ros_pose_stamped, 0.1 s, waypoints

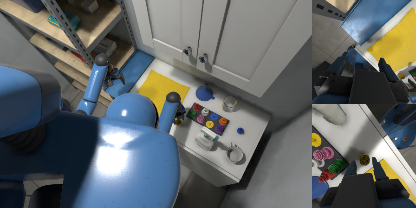R 312 -349 72, -19 -9 -98, -40 92 0, 48. L 537 12 210, 0 0 -100, 0 -100 0, 94. Base. Camera -108 -325 1246, 42 8 -91, -5 -99 -11
right_pose: {position: {x: 0.3123, y: -0.3493, z: 0.0718}, orientation: {x: 0.203, y: -0.974, z: 0.023, w: 0.100}}
right_gripper: {position: 0.0481}
left_pose: {position: {x: 0.5365, y: 0.0118, z: 0.2105}, orientation: {x: -1.000, y: 0.000, z: 0.000, w: 0.000}}
left_gripper: {position: 0.0940}
base: {forward: 0.0000, left: 0.0000, turn_left: 0.000}

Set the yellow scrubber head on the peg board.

right_pose: {position: {x: 0.3126, y: -0.3496, z: 0.0367}, orientation: {x: 0.201, y: -0.974, z: 0.019, w: 0.101}}
left_pose: {position: {x: 0.5366, y: 0.0115, z: 0.2104}, orientation: {x: -1.000, y: 0.000, z: 0.000, w: 0.000}}
base: {forward: 0.0001, left: 0.0001, turn_left: 0.000}
